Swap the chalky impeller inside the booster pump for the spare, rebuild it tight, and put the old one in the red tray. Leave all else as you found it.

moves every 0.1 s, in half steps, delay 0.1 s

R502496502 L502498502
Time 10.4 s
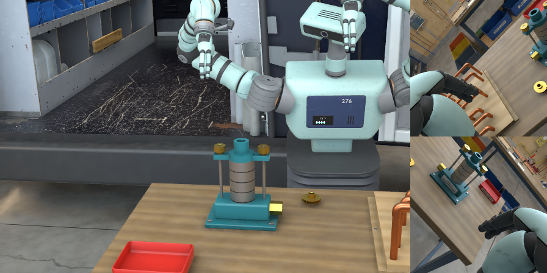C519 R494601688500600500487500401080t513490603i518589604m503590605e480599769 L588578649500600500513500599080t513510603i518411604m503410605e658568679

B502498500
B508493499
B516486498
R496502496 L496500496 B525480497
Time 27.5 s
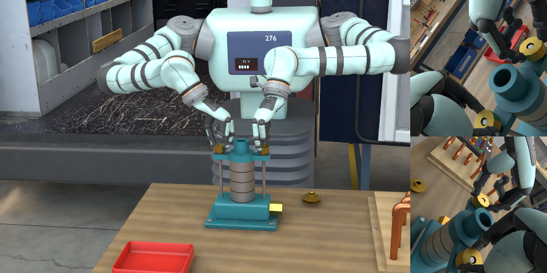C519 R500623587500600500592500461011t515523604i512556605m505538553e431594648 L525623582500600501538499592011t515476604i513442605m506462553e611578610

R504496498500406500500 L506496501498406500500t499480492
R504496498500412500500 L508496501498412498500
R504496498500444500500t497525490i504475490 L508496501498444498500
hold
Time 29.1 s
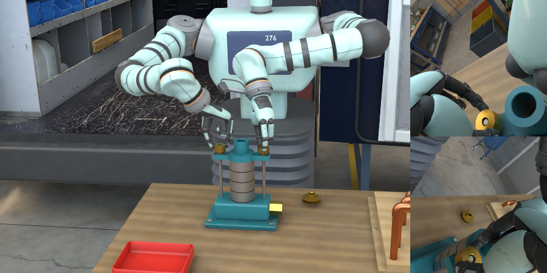C519 R500623586500600500596500529010t517524604i520555605m505538553e445591639 L525623582500600500471500596011t513477604i517444605m506462553e592567608

R506496505500522500500t502499500i492501500 L508496503500522500500t499500500i501499500
R506496503500562502500t502499500i496501500 L508496503502562500500t499501500i502499500
R506496501500596502500t501499500i499502500 L506498503502594502500t498502500i501499500
R504498502500606500500t501498499i499502499 L504498502500608502500i501498500
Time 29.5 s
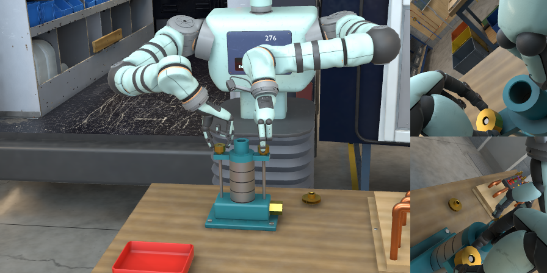C519 R500622586499600500600501496015t517521605i513558606m505538553e440592642 L526623582500600501503499600014t513479604i518441605m506462553e599571608

R502498504498606498500t500495499i499505499m500499502 L504496502498610502500t499502500
R502496504498608498500t497495500i499506500m500499506e470486519 L502496502500610502500i501499500
R502496502500608500500t496496500i499503500m500498506 L502496500500610502500
R500498500500608500500t496499500i500501500m500499506 L502496500500610502500
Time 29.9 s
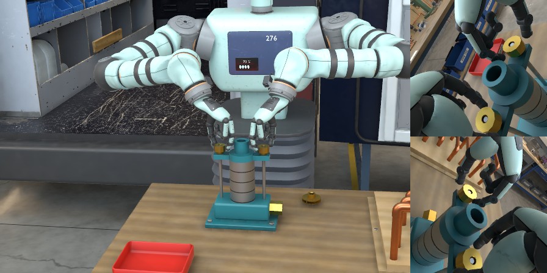C519 R500623587500600500565501424021t516516604i512563605m505537556e429591650 L526623582501600501576498565017t512481604i519439605m506462553e615581612

R500498500500608500500t498500500m500500504 L502498498500608502500
R502496500500608500500m500501503 L500498500500608502500i499501500
R502496500498610500500 L500496502500608502500
R500496502500610500500 L500496504500608502500
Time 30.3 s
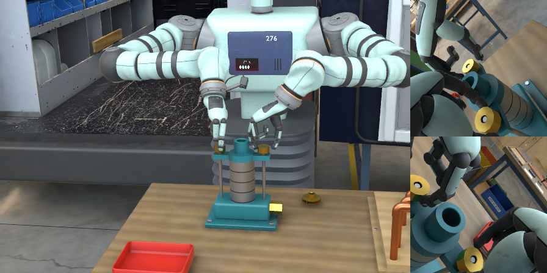C519 R500623586501600501488501401022t513515604i512563605m505536561e434583644 L526623581501600500599499488018t512481604i518438605m506462553e613587612

R498496502500596502500m500500501 L498496504500596502500
R498494502500554502500 L496496504500554500500
R498494502500516502500 L496496504
Lt501503500i498499500m500501504
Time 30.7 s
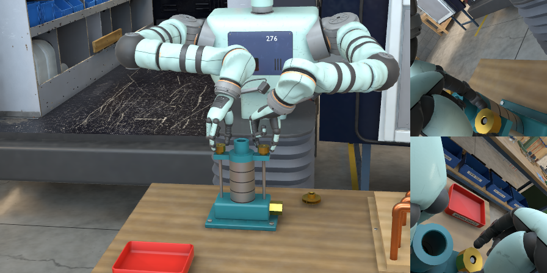C519 R500622586500600500438500422022t513515604i512563605m505536562e447573637 L526623581500600501578501437017t512481604i518439605m506462553e599587609

L500496504498500500500i497499500m500500505
Li497499500m500500506
Li497499500m500500505
Rt499504500i500497500 Lt500496500i497502500m500501505
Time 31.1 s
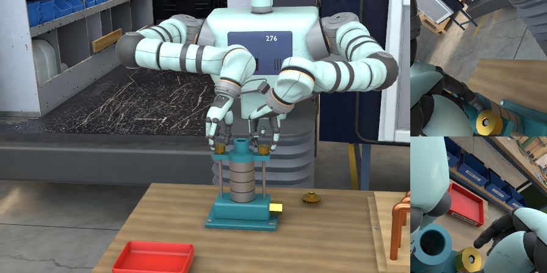C519 R500622586500600500437500422022t513515604i512563605m505536562e447573637 L525622581500600500578500437020t512484604i515438605m506463558e598587609

Rt499509500i500491500 Lt500491500i498508500
Rt500502500i501498500 L500498502500498500500t500498500i499502500
R500498504500498500500i500501500 Lt501493499i501507498m500500499
R500498504500496500500t500501500i500499500 L502496502500498500500t501489497i502512496m500500497
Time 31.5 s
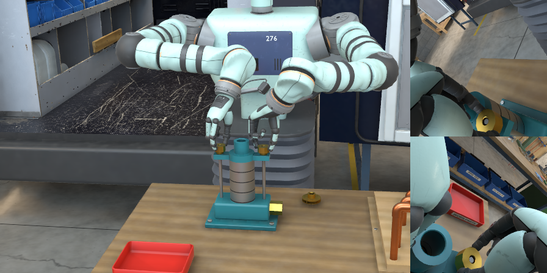C519 R500623586500600500438500422016t513519604i513560605m505537562e447573637 L525623581500600500578500438014t512479604i513441605m506464562e598587609

R500496502500492500500t501508499i501491499m500500499 L502496502500492500500t502485496i502515495
R500496502500476500500t500499500i500501500 L502498502500476500500i502514496m500500497
R502498502500440500500t500501500i499500500m499500500 L502496502500438500500i502515496m500500497
R502498504500408500500t500506499i501494499m500500499 L502496502500406500500
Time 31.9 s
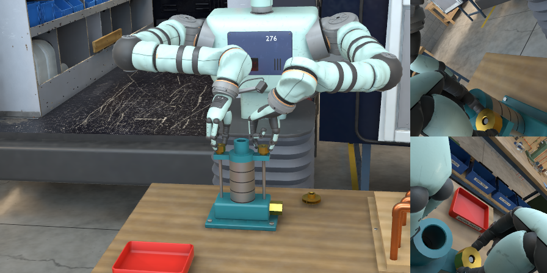C519 R500623586500600500451500413015t513520604i513559605m505537562e445575638 L525623581500600500587500451011t513477604i513443605m506464559e601588609

R500496504500394500500t501513497i502487497m500500497 L502496502500394500500m500500497
R498496502500392498500t501516496i503484496 L500496502500392500500
R498496502498390498500t500514496m500500497 L500496502500392502500
R500496500498392498500t500515496i501484495m500500497e479536526 L502498504498392502500m500500498e508470501
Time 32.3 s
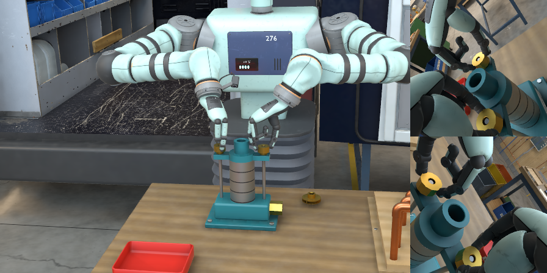C519 R500623587500600501528501404011t514523604i514557605m505537559e431586646 L526623581501600501596499529011t513477604i514443605m506464555e615584612

R500496500500392498500i501484495 L502498504500392500500
R500496500500392498500m500500497 L500498502500392500500
R500496500500392498500 L500498502500392500500
R502496500500392498500 L500496502500392500500t502486496m500499499
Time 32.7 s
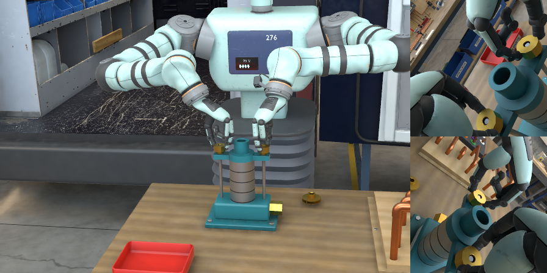C519 R500623586499600500590501456011t515523604i513557605m505537556e430592649 L526623582500600501544499590011t513477604i514443605m506464554e612577611

R502496500500392500500m500500498 L500498502500392500500
R502496500500404500500 L500496500498406498500
R502496500500446498500 L502496500498446498500
R502496502500484500500 L502496502
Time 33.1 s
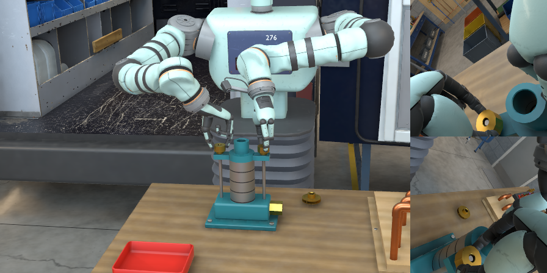C519 R500623586500600500596500527011t515523604i513557605m505537554e443590640 L525622581499600500474500596012t512478604i514444605m506463553e595567608

Rm500501499
hold
hold
R502496502500506500500t498513496i502486496 L502496502500506498500t503486497i501511497
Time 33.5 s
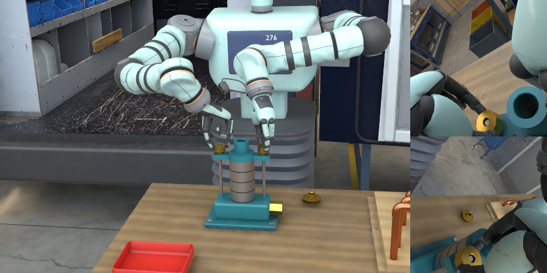C519 R500622586500600500596500529012t515523604i513557605m505537553e444590640 L525622581499600500471500596012t512478604i514444605m506463553e593566609

R502496500500518500500t499506499i501493499 L502498502500518498500t501494499i500505499
R502496500500552500500t501500500i500501500 L502498502502554500500t499500500i500499500
R502498502500590500500t501499500 L502498502502590500500t499501500
R502498502500606500500t501498500i500502500 L502498502500604502500t499502500i501499500
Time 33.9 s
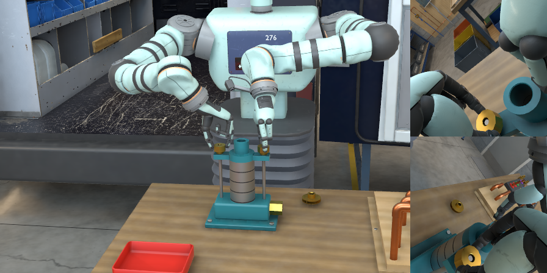C519 R500622586499600500600501500014t515521605i513558605m505538553e440591642 L525622582500600501500499600014t513479604i513442605m506463553e598569608

R502498502500608500500i500502500e450498535 L502498502500608502500t499502500i500499500
R502498504500608498500t500497500i500503500 L502498502500610502500t500503500i501498500
R502496504498608498500t500497500 L502498502500608502500i500498500
R502496502498608500500t500497500m500500501 L502496500500608502500i500498500
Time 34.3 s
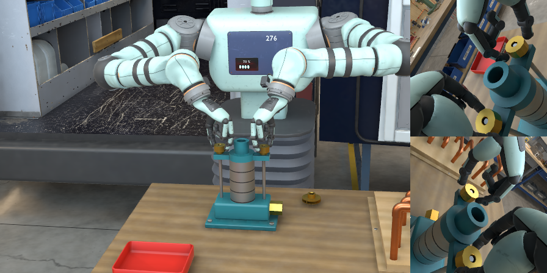C519 R500623586500600501568501426018t515519605i513561605m505538553e429590649 L526623582501600501574499568018t512482604i514440605m506463553e614580611

R500496500500608500500t499498500i500501500m500499505 L502496500500608502500t500502500i500499500m500500501
R500496500500608500500t498498500i500501500 L500498500502608502500m500501504
R500496500500608500500t498499500m500500505 L498498502502608500500m500501505
R500496500500610500500m500500505 L498496502500608500500i499499500m500500505
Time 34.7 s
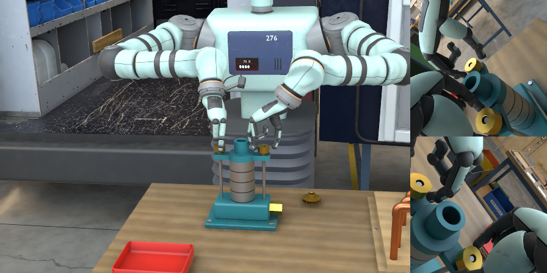C519 R500623586501600501492501400020t514516605i513562605m505537557e433582645 L526623581501600501600499492020t512484604i514439605m506463555e614585612

R500496502500602502500m500500505 L500496504500602502500m500500504
R500494502498562504500 L499496506500564502500m500500503
R500494504500522502500 L499496506498522500500t501500500m500500503
hold
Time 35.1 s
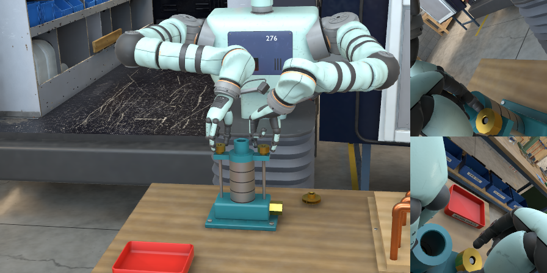C519 R500623586500600499438499422021t513516605i513563605m505537562e447572637 L526623581499600501578501437020t512484604i513438605m506464560e599586609

L500496504
Rt500503500i500497500 Lt500497500i500502500m500500501
Rt500505500i500495500 Lt500492500i500508500
R502498502500498500500t500505500i500495500 L500498502500498500500t500498500i500502500
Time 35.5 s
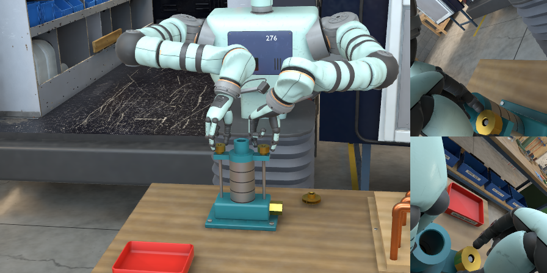C519 R500622586500600500437500422018t513518605i513561605m505537562e447571637 L525622581500600500578500437017t513481604i513440605m506464562e598586609

R502498502t500505500i500495500 Lt501493499i501507499m500500499
R500496502500498500500t500505500i500494500 L502498502500498500500t501489497i502512497m500500497
R500496502500494500500t500503499i500496499 L502498502500494500500t501485496i502515496
R500498502500482500500t500509497i501491497m500500498 L502496502500482500500m500500497
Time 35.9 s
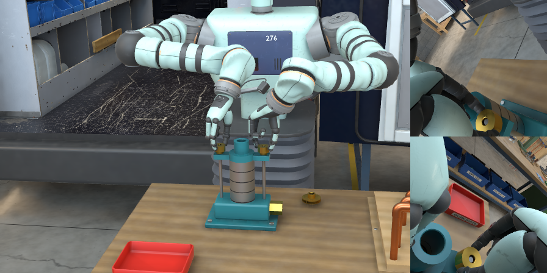C519 R500622586500600500439500421014t513521605i513557606m505537562e447572637 L525623581500600500579500439012t513478604i513442605m506464560e599586609

R500498502500446500500t501515495i502485495m500500497 L502496502500446500500t501486496i502516495m500500497
R502498504500410500500t501516495i502485495 L502498502498410498500
R500496504500396500500t501516496m500500497 L502496502498396500500m500500497
R500496504500392498500i503485496m500500497 L502496502500392502500
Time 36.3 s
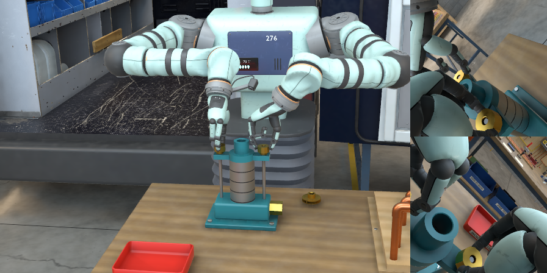C519 R500623586500600501483501401012t514522604i512556605m505537560e438579641 L526623581501600500599499483011t512477604i513443605m506463557e608587610

R500496502498392498500t500515496 L502498502500392502500
R500496502498392498500i503484495m500500497e475538528 L502496502500392500500m500500498
R500496500500392500500 L502496502500392500500
R500498500500392500500 L500498502498392500500
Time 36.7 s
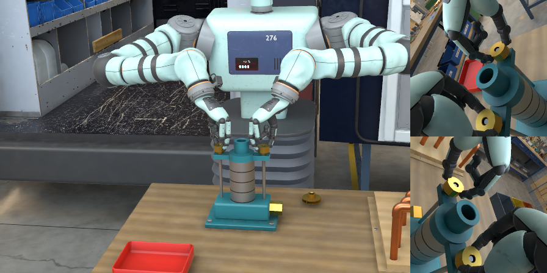C519 R500622586499600500569501428012t514522604i513557605m505537556e429589650 L525623582501600501572499569011t512477604i513443605m506463554e615577612

R502496500500392498500t499514496m500500498 L500496502498392500500t503486496m500499499
R502496502502392498500 L502496500500392500500
R502496502502392498500 L502496500500392500500
R502496500500398498500m500501499 L500496502498398500500
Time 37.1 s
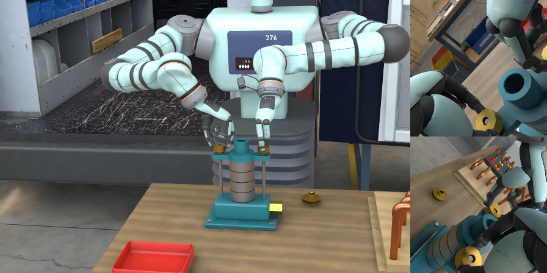C519 R500622586500600501600500502012t514522604i513556605m505537554e438591643 L526622582500600501498499600012t513478604i513444605m506463553e600568609

R502496502498436500500 L500496502498438500500
R502496502 L502496502498478500500
hold
R502496502502500500500
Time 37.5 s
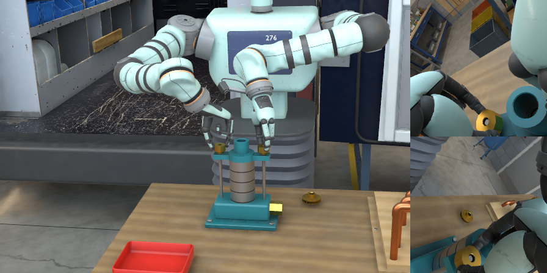C519 R500622586500600500596500530012t514522604i514556605m505538553e444589640 L525622582500600500470500595012t513478604i513444605m506462553e592563609

hold
hold
R502496502500506502500t498511497i501488497 L502496502500506500500t502488497i501511497
R502496502500518502500t499504499i500496499 L502496502500518500500t500496499i500504499
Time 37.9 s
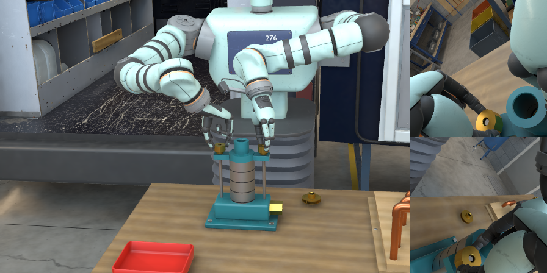C519 R500622586500600501596499529012t514522604i514556605m505538553e444589639 L525622581500600500471500596012t513478604i513444605m506462553e592563609

R502496502500554500500t500499500i500501500 L502498502502554500500t500501500i500499500
R502498502500590500500t501499500i500501500 L502498502502590500500
R502498502500606500500t501498500i500502500 L502498502500604502500t500502500i501499500
R502496502498608500500t501498500i500502500e450494535 L502498502500608502500t499502500i500498500
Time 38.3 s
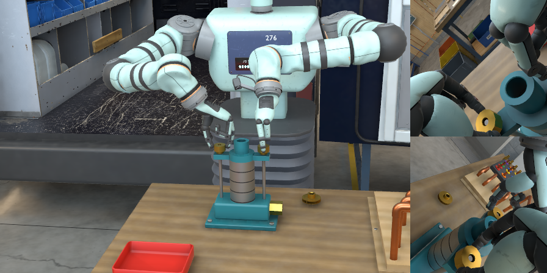C519 R500623586499600501598501479015t514520604i513559605m505538553e436591644 L525622582501600501520499598015t513480604i513441605m506462553e602570609

R502496502498606500500t500496500i500503500 L502498502500610502500t499503500i500497500
R502498502500606498500t500497500 L502498502500610502500
R500496502500608498500m500499503 L502496500500608502500t500502500i500499500m500500501
R500496502500610500500t499499500i500501500m500500505 L500496500500608502500t500502500m500501504
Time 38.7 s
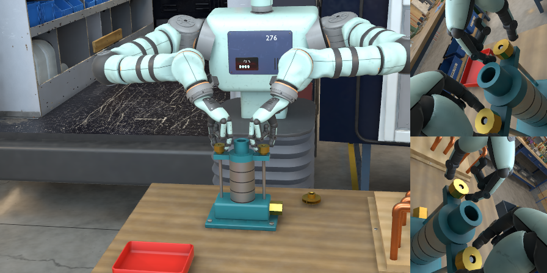C519 R500623587500600501552501414020t514517604i513561605m505538553e428587650 L526623582502600500586498551019t512482604i513439605m506462553e616579612

R502498500500610500500t499499500m500500505 L500496500500608502500m500501506
R500496500498608500500m500500505 L500498500500608502500i500499500m500501506
R500496502500608502500i499501500m500499504 L500498502500608500500m500500505
R500496502500602502500m500499503 L498496504500602500500
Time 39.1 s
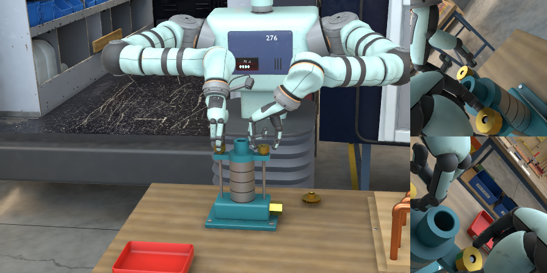C519 R500623586501600500462501408021t513516604i513562605m505537560e440576640 L526623581501600500592500462020t512484604i513438605m506464560e606586610

R500494502500564502500m500500502 L498496504500564502500
R500494504500522502500 L499496506500522500500
R500496504
Lm500500501
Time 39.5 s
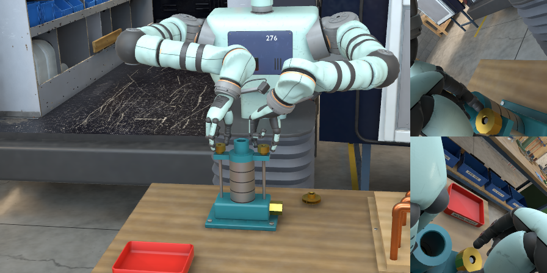C519 R500622586500600499437500422021t513516604i512563605m505537562e447570637 L526622581500600501578501437021t512484604i513438605m506463562e599585609

Rt499502500i500497500 Lt500498500i499502500
Rt499508500i500495500 Lt500492500i499507500
Rt499510500i500495500 Lt500499500i500502500
R502498502500498500500t500504500i500494500 L500498502500498500500t501494499i501506499m500500499
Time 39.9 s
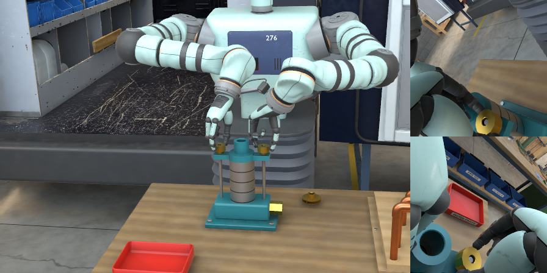C519 R500622586500600500437500422016t513520604i513560605m505537562e447570637 L526622581500600500578500437015t512480604i512441605m506464562e599585609

Rt500498500i500494500 L500498502500496500500t501490498i502511498m500500497
R500496502500494500500t501503499i501496499 L500498502498492500500t501485496i502515496
R500496502500482500500t501511497i502491497m500500498 L502496502498482500500m500500497
R500498504500446500500t501518495i502486495m500500497 L502496502500448500500t502485496i502515496m500500497
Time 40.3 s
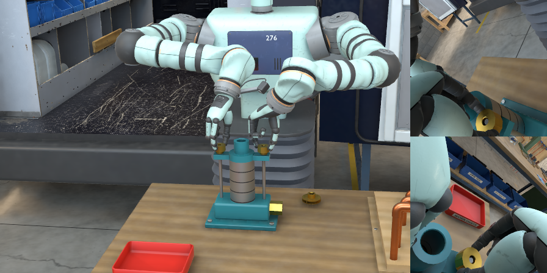C519 R500622586500600500441500419014t513520605i513557606m505537562e447571637 L525622581500600500581500441012t513478604i513443605m506464560e600585609

R500498504500410500500t501518495i502485495 L502498502500410500500
R500496504500396500500m500500497 L502498502500394500500m500500497
R498496504500392500500 L502498502500392500500
R498498502500390498500t500515496m500500497e454546540 L500498502500392500500
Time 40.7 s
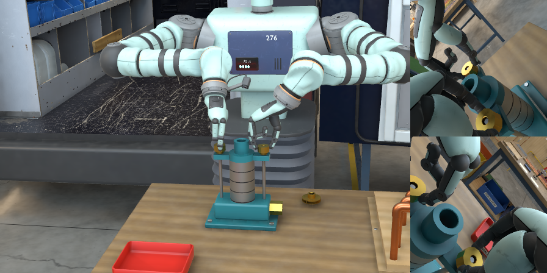C519 R500622587499600501514501401011t514523604i513557605m506537558e432582646 L526622581501600500599499514011t513477604i514442605m506463556e615582612

R498498500500392498500 L500496502500392502500t501487496m500500498e510466501
R498496500498392498500 L500498502500392502500
R498496500498392498500m500500498 L500498502500392500500
R498498498500392498500 L500498502500392500500t502486496m500499498
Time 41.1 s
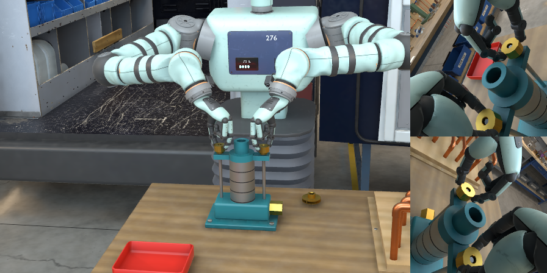C519 R500622587499600500576501435012t514522604i513557605m506537556e428588650 L526622582500600501565499576011t512477604i514442605m506463554e615576612

R500496498500392498500 L500498500498392500500
R500496500500392498500m500501498 L502498500500392498500
R502496500500398500500 L502496500500400498500
R502496498500436500500 L502496500498438498500
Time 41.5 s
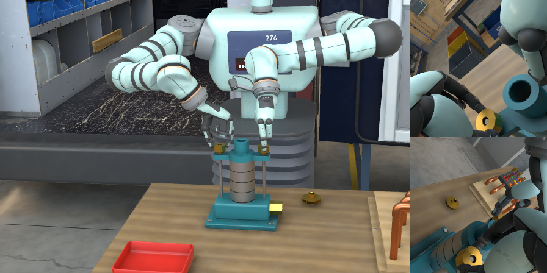C519 R500622587500600500598500520012t515523604i513557605m506538553e442589641 L525622582499600501480499598012t512478604i514443605m506462553e595564609

R502496500500478500500t497515495 L502496502498478498500
R504496500
hold
Lt503485496
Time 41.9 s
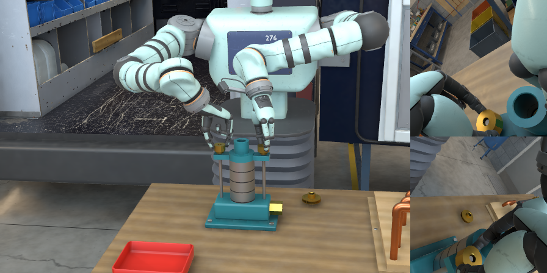C519 R500622586500600500596500529012t515523604i513557605m506538553e444589639 L525622582500600500471500596012t512478604i514444605m506462553e592562609

hold
hold
L504498500
hold
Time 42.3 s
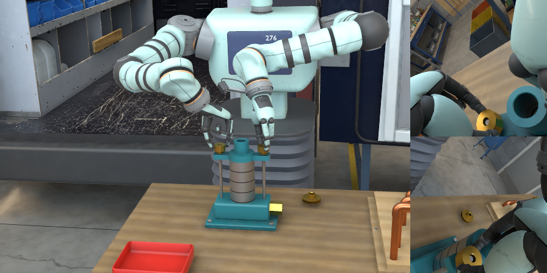C519 R500622586500600500596500529012t515523604i513557605m506538553e444589639 L525622582500600500471500596012t513478604i514444605m506462553e592562609

hold
R502498500
Rt496515495i502484495
hold
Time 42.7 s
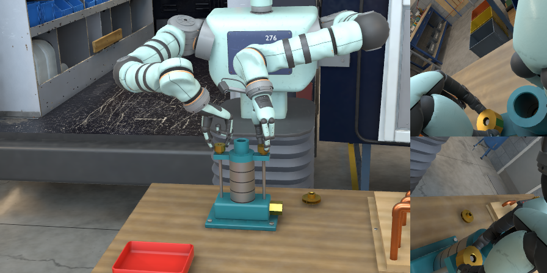C519 R499622587500600500596500529012t514523604i513557605m506538553e444589639 L526622582500600500471500596012t513478604i514444605m506462553e592563609

hold
R504496500500506500500t497512496i502486496 L502498500500504502500t502487497i501512497
R504496498500518500500t499505499i501494499 L502498500500518502500t501494499i500505499
R504496498500554500500t501500500i500501500 L502498502502554500500t500501500i500499500
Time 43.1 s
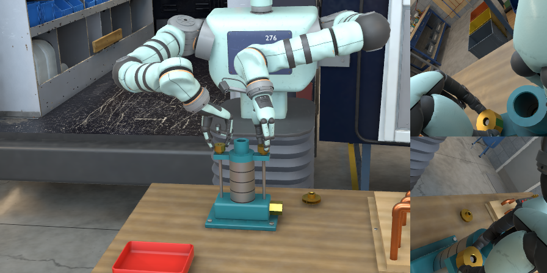C519 R500622587500600500597500526012t513522604i513557605m506538553e443589640 L525622582500600500474500597013t514478604i514443605m506462553e592563609

R502496500500590500500t501499500 L502500502502590500500
R502496500500606500500t500499500i499502500 L502498502500604500500t499502500i501499500
R502496502500608500500t500498500i500502500 L504496502498608502500t499502500i500498500
R502496504500608498500t500497500i500503500 L504498502500610502500t499504500i500497500
